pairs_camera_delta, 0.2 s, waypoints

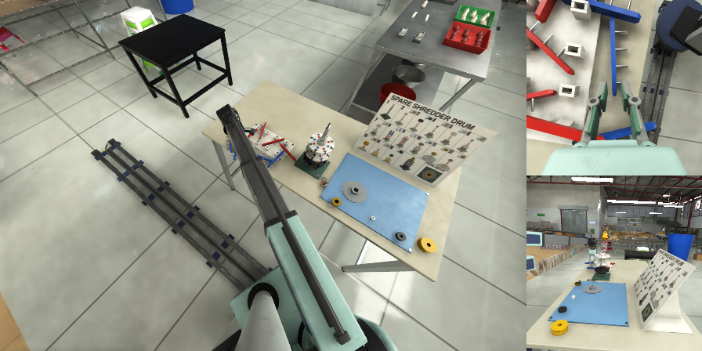R -66 -135 944, 45 63 64, -42 78 -47, 22. Base. Camera 783, 0 -49 -87

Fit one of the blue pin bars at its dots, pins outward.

position x=+0 y=+5 z=+10 rotation rx=+0.4 ry=-0.1 rz=+0.0 | base forward=+0 left=+0 turn_left=+0.0
